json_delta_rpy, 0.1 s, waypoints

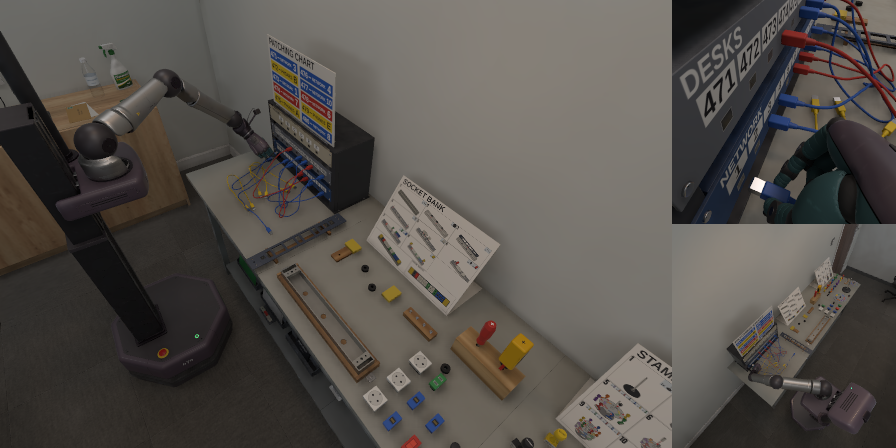R 712 166 849, 52 4 -85, 2 -100 -4, 2, tips 16 34 124, 16 59 125, 6 44 64, -10 43 57, -21 41 52. Base. Camera 134 -1226 1842, 41 58 -70, 83 -55 2

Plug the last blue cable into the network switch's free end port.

{"arm": {"position": {"x": 6.3, "y": 4.7, "z": 1.5}, "rotation": {"roll": -0.8, "pitch": -0.6, "yaw": -1.5}, "grip": 0.00, "thumb": {"thumb_x": 0.6, "thumb_y": 5.7, "thumb_z": -1.5}, "index": {"index_x": 0.6, "index_y": -5.4, "index_z": -1.3}, "middle": {"middle_x": 0.5, "middle_y": 0.5, "middle_z": -0.4}, "ring": {"ring_x": -0.1, "ring_y": 0.0, "ring_z": -0.1}, "little": {"little_x": -0.5, "little_y": 0.6, "little_z": -0.9}}, "base": {"forward": -0.5, "left": 0.0, "turn_left": 0.0}}
